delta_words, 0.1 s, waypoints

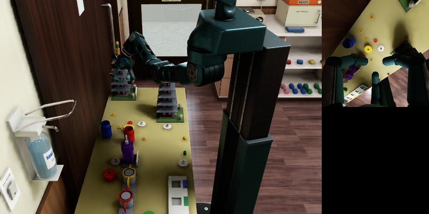R -196 802 1391, 0 100 0, 97 0 24, 38, tips 0 -27 137, 23 13 137, -23 13 137. Base. Camera 1808, -1 57 82, 100 1 0

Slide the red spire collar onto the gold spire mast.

R down 29 cw 1t500500500i500500500m500500500
